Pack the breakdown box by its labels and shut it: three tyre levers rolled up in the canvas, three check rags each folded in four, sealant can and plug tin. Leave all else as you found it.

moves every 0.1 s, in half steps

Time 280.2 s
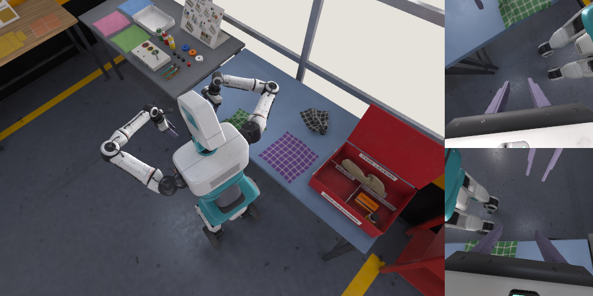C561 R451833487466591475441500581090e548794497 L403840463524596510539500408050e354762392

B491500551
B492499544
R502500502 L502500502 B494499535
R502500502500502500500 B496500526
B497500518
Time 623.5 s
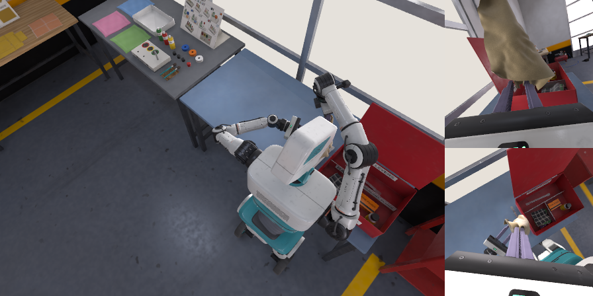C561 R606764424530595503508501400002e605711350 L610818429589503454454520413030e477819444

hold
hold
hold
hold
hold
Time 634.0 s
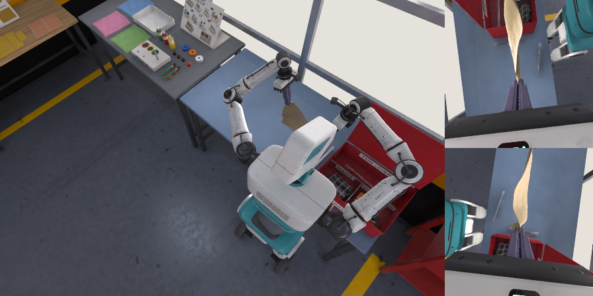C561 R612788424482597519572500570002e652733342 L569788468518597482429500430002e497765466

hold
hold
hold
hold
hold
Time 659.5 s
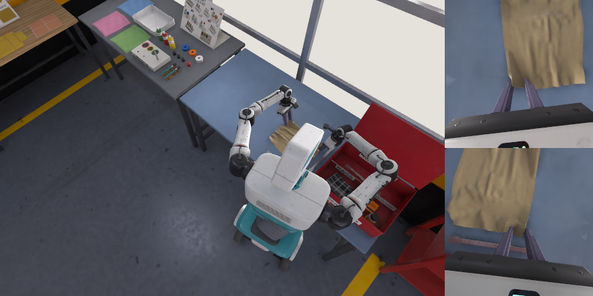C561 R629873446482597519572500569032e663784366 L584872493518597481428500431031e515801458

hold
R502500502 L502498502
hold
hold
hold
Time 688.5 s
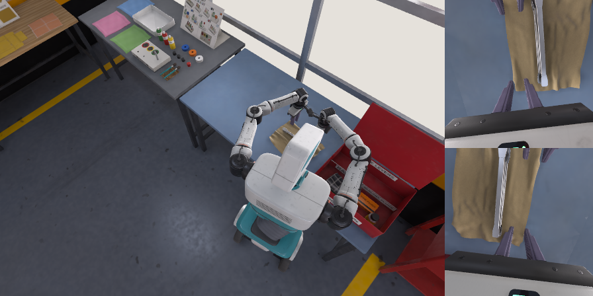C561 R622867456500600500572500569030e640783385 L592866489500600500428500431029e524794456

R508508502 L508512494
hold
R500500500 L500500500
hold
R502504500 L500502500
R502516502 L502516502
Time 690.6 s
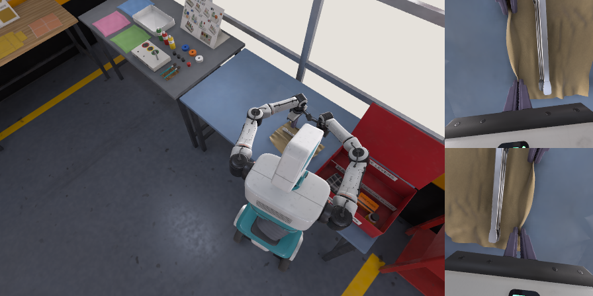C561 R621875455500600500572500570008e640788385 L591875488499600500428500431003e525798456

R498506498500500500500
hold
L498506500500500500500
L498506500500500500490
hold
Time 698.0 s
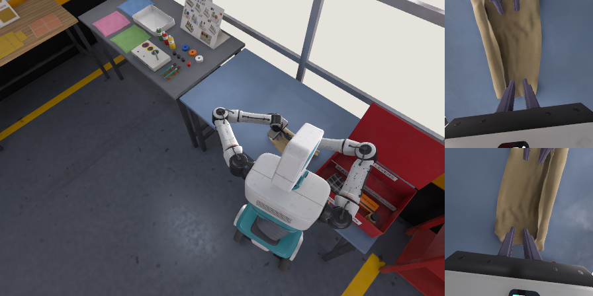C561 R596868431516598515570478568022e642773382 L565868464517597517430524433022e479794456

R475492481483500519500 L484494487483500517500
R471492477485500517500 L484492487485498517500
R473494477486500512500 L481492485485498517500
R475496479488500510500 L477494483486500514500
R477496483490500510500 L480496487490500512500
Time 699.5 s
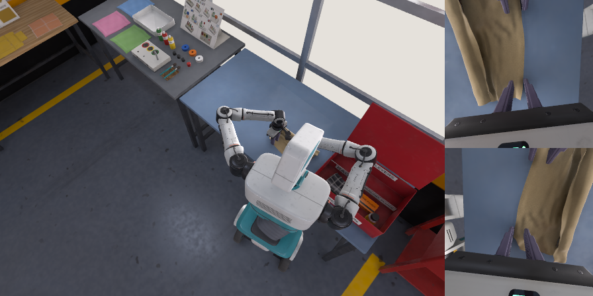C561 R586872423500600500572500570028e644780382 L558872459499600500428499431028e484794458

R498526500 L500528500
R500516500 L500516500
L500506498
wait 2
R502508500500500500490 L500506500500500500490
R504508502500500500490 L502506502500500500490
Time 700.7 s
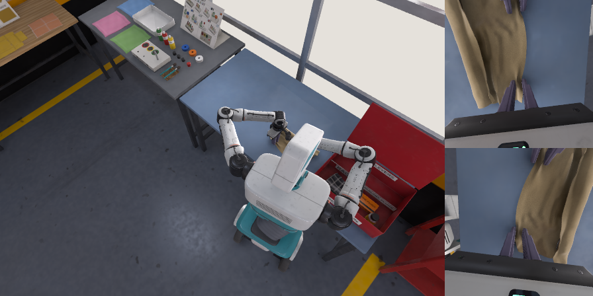C561 R587875424500600500572500570018e644782382 L559875460500600500428500431010e485795458

R508508504 L504506504500500500495
R504508502498500500495
R504508500498500500495
hold
L500506502
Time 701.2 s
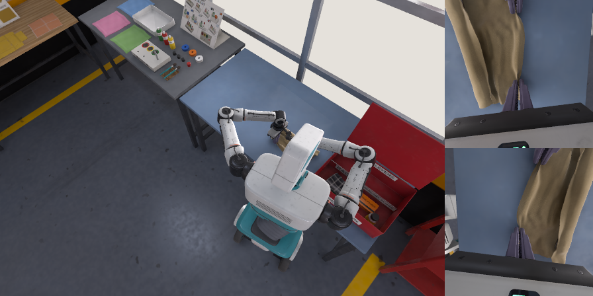C561 R587875425500600500572500570003e644782382 L560875460500600500428500431005e486795458

hold
hold
R504502500 L502500502500500500490
R506496502 L502494504
R506492504 L504490504
R504488502 L502488504
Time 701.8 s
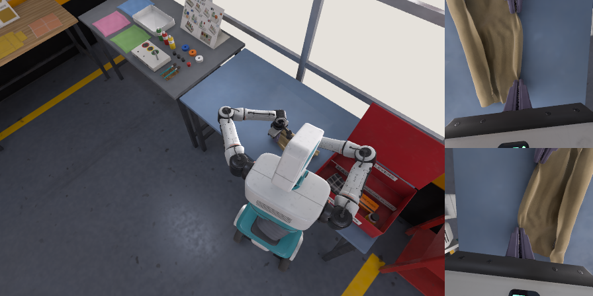C561 R588874425500600500572500570003e644782382 L560874461500600500428500431003e486795458

L502492502
hold
hold
hold
R502492504 L500494502
R506482506 L504486506
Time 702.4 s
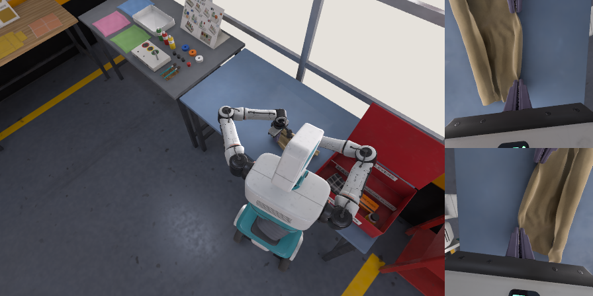C561 R589872426500600500572500570003e644781382 L561872461500600500428500431003e486794458

R510474510 L506476510
R512470512 L510472510
R516468513 L512472512498500502500
R519470515498500502500 L512474514
R519472517496502504500 L515474516498500504500
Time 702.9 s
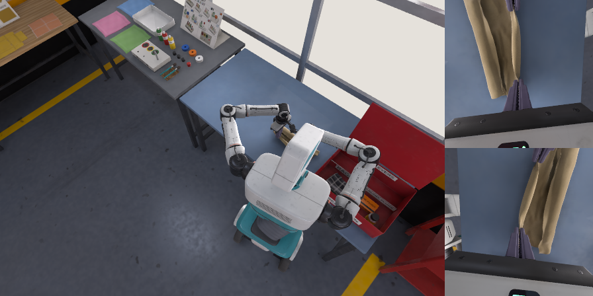C561 R593864430499600499572502570003e646778380 L564864465499600499428498431003e489792459

R519476519496500504500 L517476515496500504500e528484505
R521478521496500504500 L519480517496500504500e532486505
R523480521496500504500 L519482519496500504500e532492505
R525486523496500504500e502498498 L521486519496500504500e534492503
R525492525496500504500 L523492519498500504500
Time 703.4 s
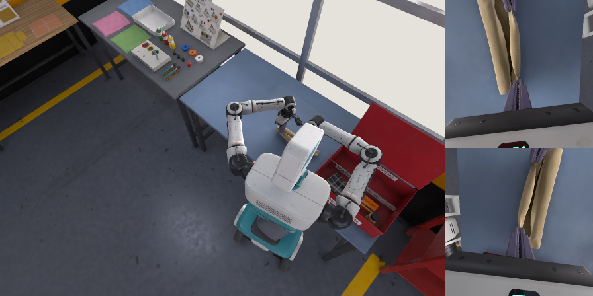C561 R598858435495600495572507569003e647777380 L568859469495600495428493431003e498789460

R527494525496500502500 L523494521498500504500
R525494525496500502500 L523494523498500504500
R525498525498500502500 L523498523498500502500
R527504525498500504500 L523502523498500502500
R527508527 L523506523498500504500
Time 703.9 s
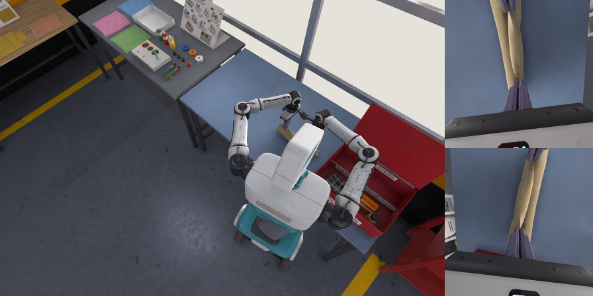C561 R606858443491599492571512569003e645780381 L576859476491599492429488431003e508789459

R527510527498500502500 L523508523
R525512525 L523512521500500502500
R525516523 L521516521
R525520523 L519520519
R521524521 L519522517502502498500
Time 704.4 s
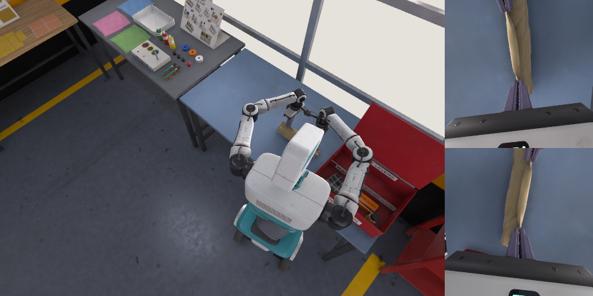C561 R613862449491599491571513569003e641784384 L581862481490599491429486431003e519791458

R519528519502500496500 L517526515502500496500
R517532517504500496500 L512528514504500496500
R515530516506500496500 L510528512506500496500
R512528512506500496500 L508526506504500496500
R508524506504500496500 L506522504504500496500
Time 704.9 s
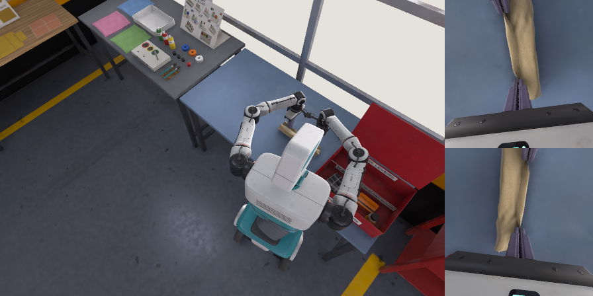C561 R617870453494600494572509569003e639789385 L584870484493600494428491431003e521795457

R506518506 L504516504
R502508504502500498500 L502508502
hold
R500500500
hold
R500500500500500500523 L500502500500500500523
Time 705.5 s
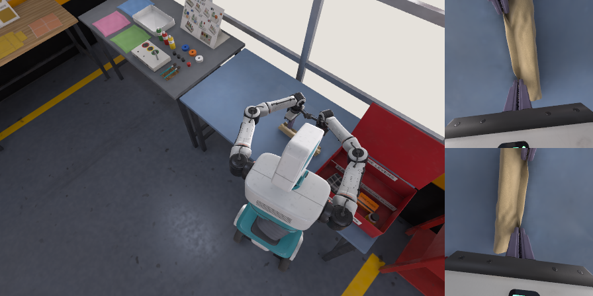C561 R618872454496600495572506569003e639790386 L585872485494600495428493431003e521796457

R502500502 L500502502500500498500
R502502502 L502502504
R502504504502500498500 L504502504502500498500
R504504506 L506502504
R506502506502500498500 L504502506502500498500
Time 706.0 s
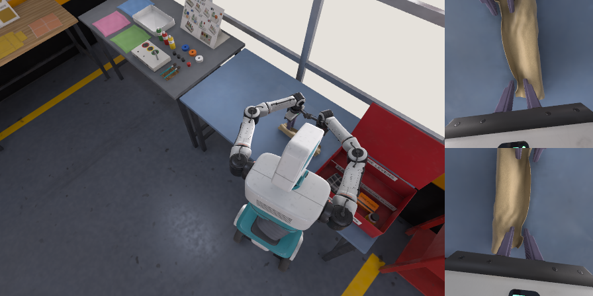C561 R619872455497600496572505569026e638790386 L586872485496600496428494431026e521796457

R506502504502500498500 L506504506502500498500
R504502504 L504504504502500498500
R504502502
L500500502
hold
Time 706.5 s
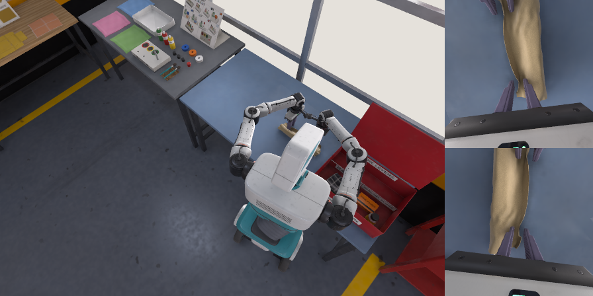C561 R620873455497600497572504569026e638790386 L586873486497600497428496431026e521796457

hold
hold
R508500510502500498500 L508500508502500498500
R519498517504500496500 L517500515504500498500
R519486519504500496500 L521488517504500498500e522490495
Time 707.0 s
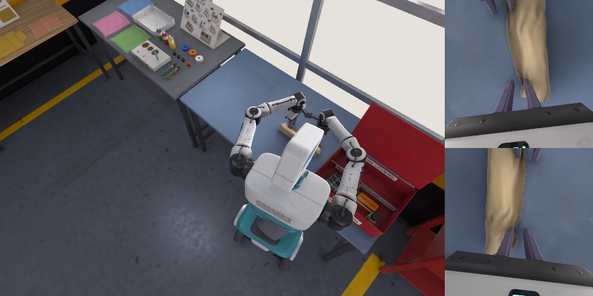C561 R622873458499600499572501569026e637791386 L589873488498600499428498431026e522797456

R517470517 L519474517504500496500e518482499
R510458504502500498500 L508464512e506480502
R504458488 L494460504
R501466470 L482464499
R499476460 L470472497
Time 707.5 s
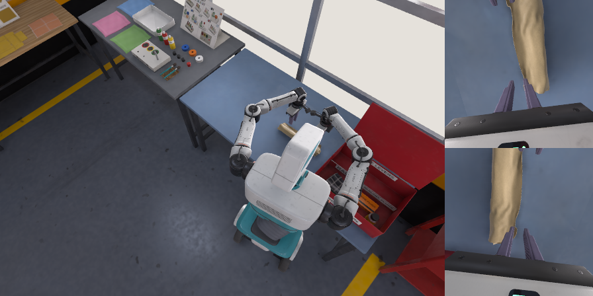C561 R624863455501600500572499569026e641784384 L588863490500600501428500431026e522791457

R496480454 L462476495
R496480454 L462478493
R494484454 L460482491
R492490452 L460490489
R489498456 L464500489
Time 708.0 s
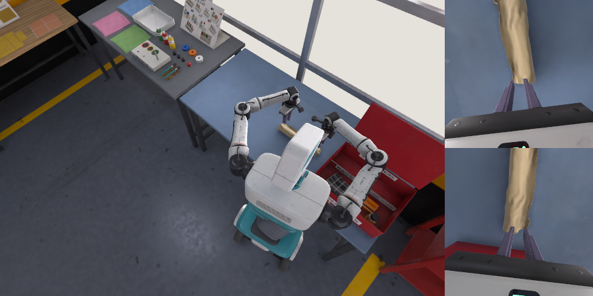C561 R622859442501600501572499569026e652778376 L577859488500600501428501431026e509789459

R487506464 L468506487
R487510472e510490488 L474508487
R489508478e506492492 L482508491e482496501
L490504494
hold
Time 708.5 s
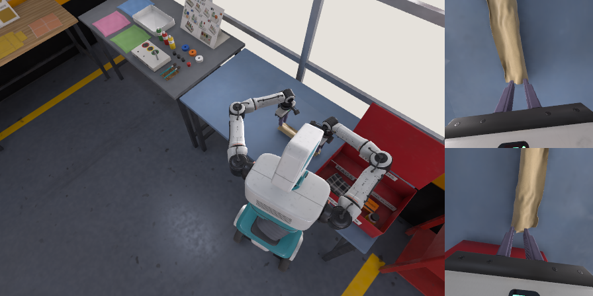C561 R620860436501600500572499569026e655777373 L572860486500600501428500431026e501789460

hold
hold
R498500500 L498500502 B500500499
R496500502 L496500502 B500500497
R496500502500498500500 L494500502 B500500494
R494500504 L490500500500498500500 B500500491
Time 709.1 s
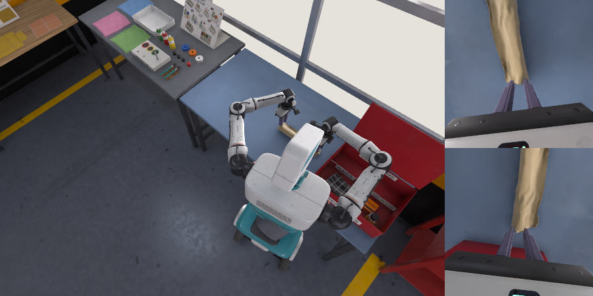C561 R620860436501600500572500569026e655777372 L572860486500600500427500431026e502789460

R492500506500498500500 L486500502500496500500 B500500488
R488500508500496500500 L484500503500496500500 B500500485
R484500511500496500500 L480500503500496500500 B500500483
R482500513500494500500 L472500505500496500500 B500500481
R481500517500494500500 L468500507500494500500 B500500479
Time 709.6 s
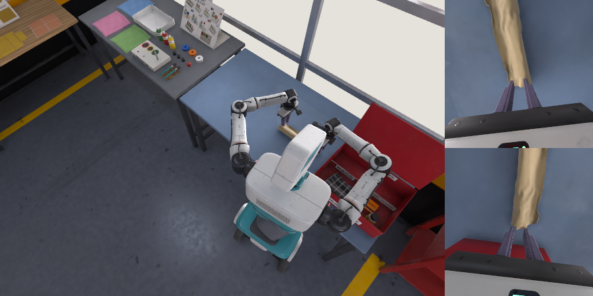C561 R622860434501600500574500568026e654777368 L576860485500600500426500433026e504789463

R477500519500494500500 L464502507500492500500 B500500478
R475500521500492500500 L462502507498492500500 B500500478
R473500521502492500500 L458500507498492500500 B500500478
R473500521502492500500 L458500507500492502500 B500500479
R473500521500492500500 L458500507500492502500 B500500480
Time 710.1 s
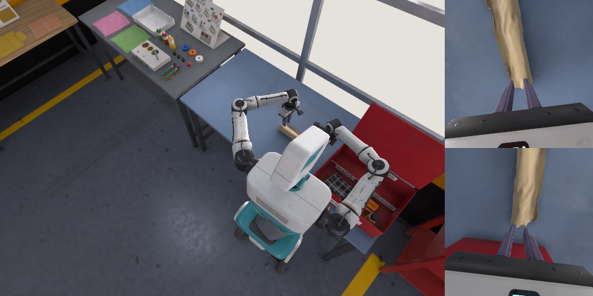C561 R623860433501600500575500567026e651779365 L578860485500600500425500434026e505789466

R473502523500492500500 L458500507500492500500 B500500481
R475502521500492500500 L460500507500492500500 B500500482
R477500519500492500500 L464500507500494500500 B500500484
R479498517500494500500 L468500507500494500500 B500500487
R480500515500494500500 L470500507500494500500e474494497 B500500490
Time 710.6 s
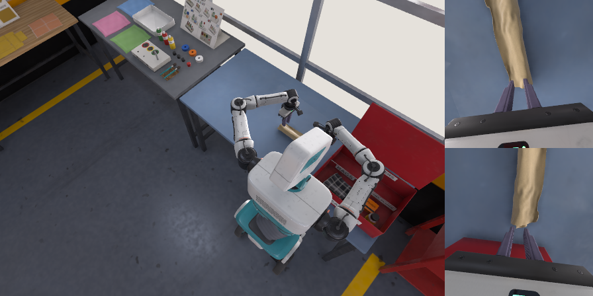C561 R623860434500600499574500567026e646780364 L577860485500600501425500433026e503790468

R482500515502494500500 L474500505498494500500e478494499 B500500493
R486500512502496500500 L478500503e484498499
R488502508 L482502503500498502500e486502496
R492500506500498500500 L488500502500498500500e492500498
R496500504 L492500502500498500500
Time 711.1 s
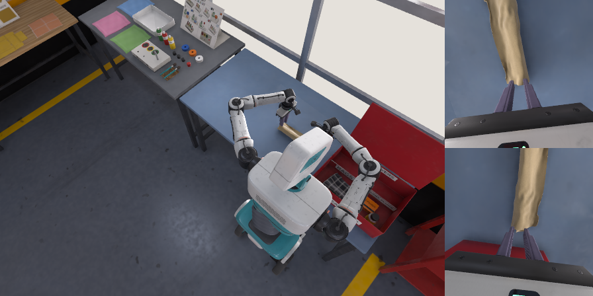C561 R620861436500600500572500569026e643781366 L573860486500600500427500432026e500789468

hold
hold
hold
R498504498500500500540 L498504498500500500540
R496506498500500500540 L496506496500500500540
R496508498500500500540 L494508498500498500540
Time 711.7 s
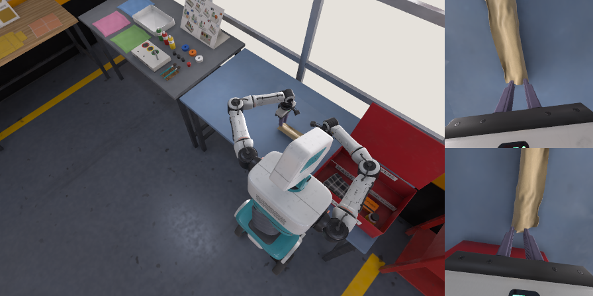C561 R620861436500600500572500569026e643781366 L572861485500600500427500431034e499789467

R494508498500498500540 L494510498500498500536
R494508496500498500540 L494510496
R496508496500500500528 L496508496
L498504498
hold
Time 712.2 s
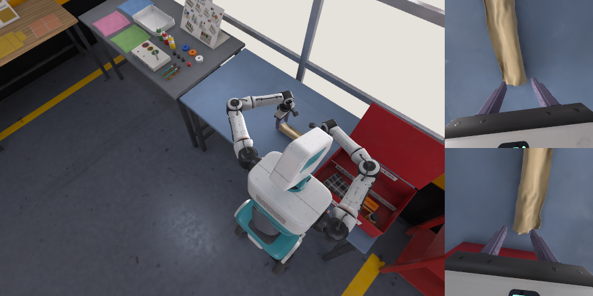C561 R618863435500600500572500569069e643782366 L571863485500600500428500431070e498790467

hold
hold
hold
R500514500 L500514500
R500530500 L500530500
R498536500 L500536500
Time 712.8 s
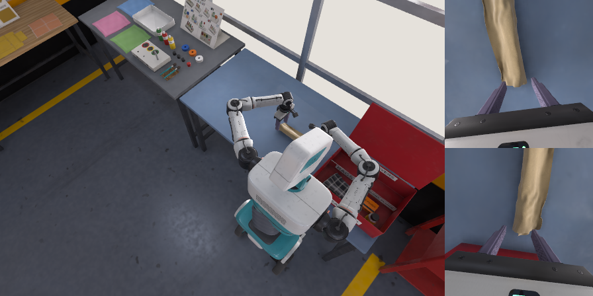C561 R619865435500600500572500569070e643783366 L571865485499600500428500431070e498791467

R500536500 L500536500
R500534500 L500534500
R500532502 L500532500
R500520500 L500520500
hold
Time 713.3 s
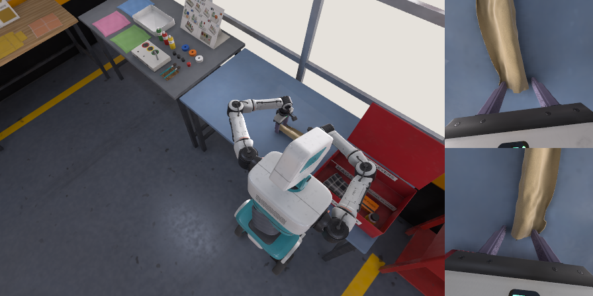C561 R618875435500600500572500569070e642788367 L571875485500600500428500431069e499794467

hold
R500502500
R500502500498500502497 L500502500500500500497
hold
R500502500500500500500
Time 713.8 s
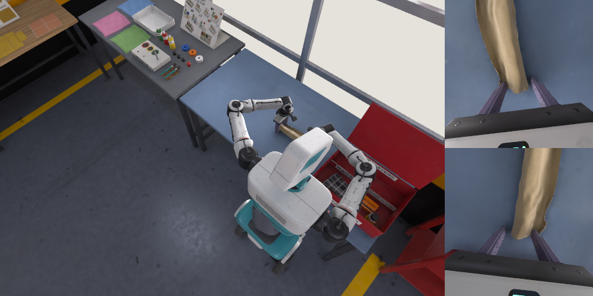C561 R618874435500600500572500569070e642788367 L571875485500600500428500431067e499794467

hold
L500500500500500500497
R500502500500500500497
L500500500498500500497
R500502500498500500497
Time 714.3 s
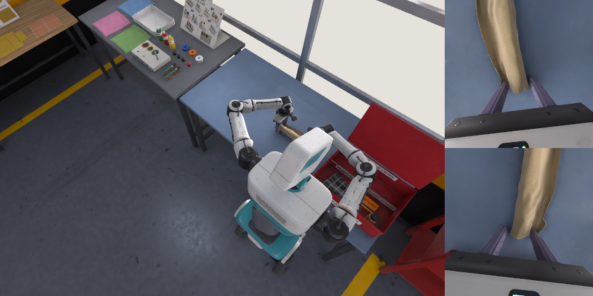C561 R619875435501600500572499569062e643788367 L571875485500600500428500431061e499794467

L500502500500500500497
R498502498500500502497
L500500500500500500497
R500502500500500500497
L500502500500500500497
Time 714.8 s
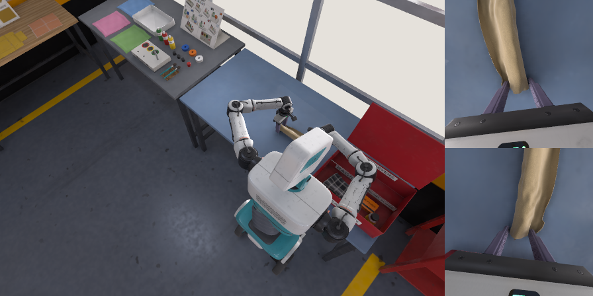C561 R618875435500600501572499569056e643788367 L571875485500600500428500431055e499794467

R500502500498500500497
L500500500500500500497
R498502500500500502497
L500500500500500500497
R500502498500500500497
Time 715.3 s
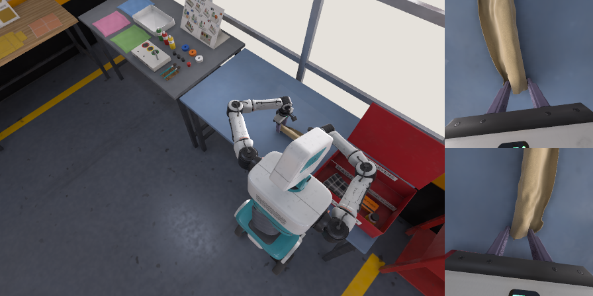C561 R618875435500600500572500569047e643788367 L571875485500600500428500431046e499794467

L500502500500500500497
R500502500498500500497
L500500500498500502497
R498502500500500500497
L500502500500500500497
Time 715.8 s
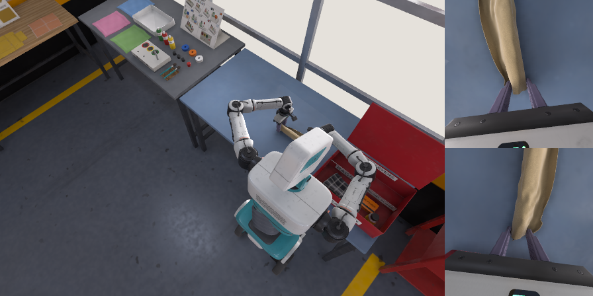C561 R618875435501600500572499569042e642788367 L571875485500600500428500431037e499794467

R500502498500500502497
L498502500500500500497
R500502500500500500497
L500500500500500500497
R498502500498500500497
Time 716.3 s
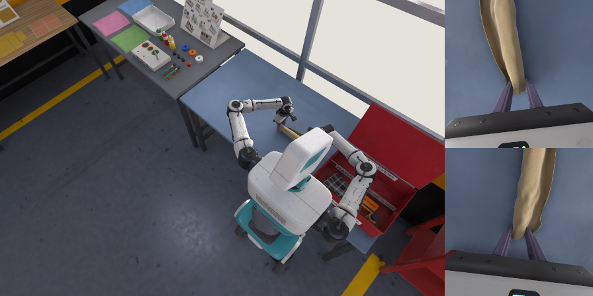C561 R619875435500600500572499569033e643788367 L571875485500600500428500431031e499794467

L500502500500500500497
R498502500500498500497
L500500500500500500497
R500502498500500500497
L500502500500500500497
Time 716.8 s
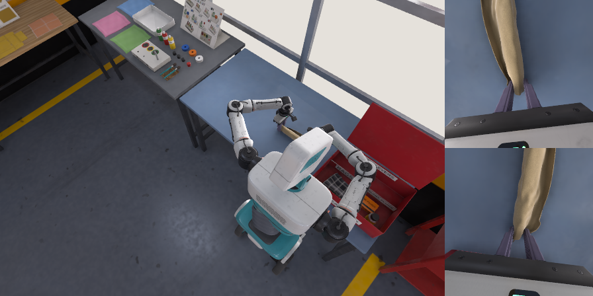C561 R618875435500600500572499570028e642788367 L571875485500600500428501431023e499794467

R500502500500500502497
L500500500498500502497
R500502500498500500497
L500502500500500500497
R500502500500500500497
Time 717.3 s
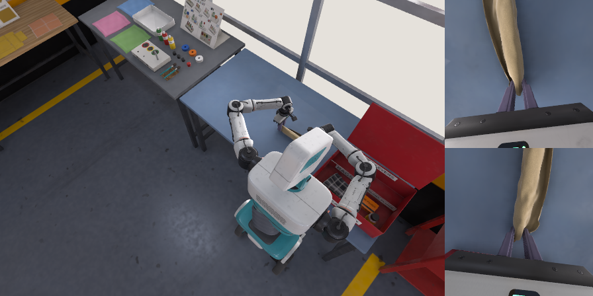C561 R618875435500600500572500570020e642788367 L571875485500600500428500431017e499794467

L498502500500500500497
R500502500500500500497
L500500500500500500497
R500502500500500500497
L500502500500500500497
